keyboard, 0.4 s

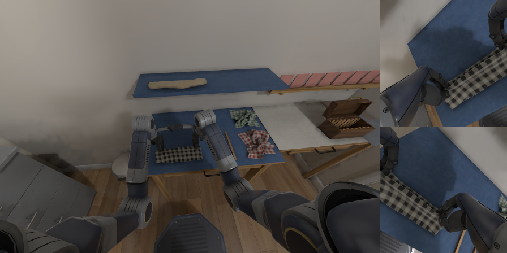R 35 587 369, 3 92 -39, -13 39 91, 0, tips 16 43 123, 24 56 125, 6 54 124, -10 43 56, -22 42 51. L -158 587 350, 5 93 -38, 5 -38 -92, 0, tips 16 -41 123, 23 -56 125, 6 -54 124, -10 -43 56, -22 -42 51. Base. Head -6 49. Camera 1442, 0 75 66, 100 0 0

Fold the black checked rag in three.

R> f15 w6 L> d1 f15 w6
